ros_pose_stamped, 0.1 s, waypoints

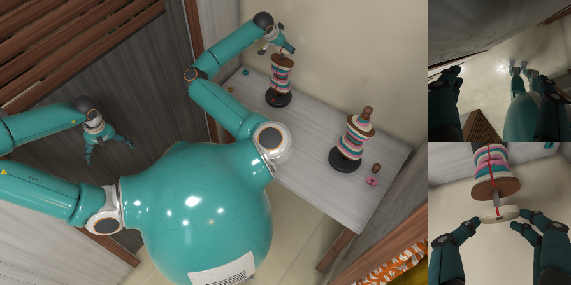R 493 -489 306, 32 -53 -79, 91 40 9, 58, tips 0 -42 145, 12 41 147, -12 26 145. L 267 245 277, 6 8 -100, 6 -100 -8, 126, tips 0 75 145, 12 -74 147, -12 -74 147. Base. Camera -395 -12 1113, 56 -8 -82, -30 -95 -10
right_pose: {position: {x: 0.4927, y: -0.4894, z: 0.3056}, orientation: {x: 0.529, y: 0.784, z: -0.138, w: 0.294}}
right_gripper: {position: 0.0581}
right_thumb: {thumb_x: 0.0000, thumb_y: -0.0420, thumb_z: 0.1455}
right_index: {index_x: 0.0115, index_y: 0.0408, index_z: 0.1465}
right_middle: {middle_x: -0.0115, middle_y: 0.0257, middle_z: 0.1453}
left_pose: {position: {x: 0.2665, y: 0.2453, z: 0.2769}, orientation: {x: -0.998, y: -0.030, z: -0.030, w: 0.040}}
left_gripper: {position: 0.1261}
left_thumb: {thumb_x: 0.0000, thumb_y: 0.0751, thumb_z: 0.1454}
left_index: {index_x: 0.0115, index_y: -0.0741, index_z: 0.1465}
left_middle: {middle_x: -0.0115, middle_y: -0.0741, middle_z: 0.1465}
base: {forward: 0.0000, left: 0.0000, turn_left: 0.000}

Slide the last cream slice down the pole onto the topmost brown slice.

right_pose: {position: {x: 0.4924, y: -0.4894, z: 0.2912}, orientation: {x: 0.532, y: 0.787, z: -0.133, w: 0.282}}
right_gripper: {position: 0.0441}
right_thumb: {thumb_x: 0.0000, thumb_y: -0.0332, thumb_z: 0.1449}
right_index: {index_x: 0.0115, index_y: 0.0276, index_z: 0.1451}
right_middle: {middle_x: -0.0115, middle_y: 0.0276, middle_z: 0.1456}
left_pose: {position: {x: 0.2674, y: 0.2461, z: 0.2776}, orientation: {x: -0.998, y: -0.028, z: -0.030, w: 0.037}}
base: {forward: 0.0002, left: 0.0006, turn_left: 0.000}
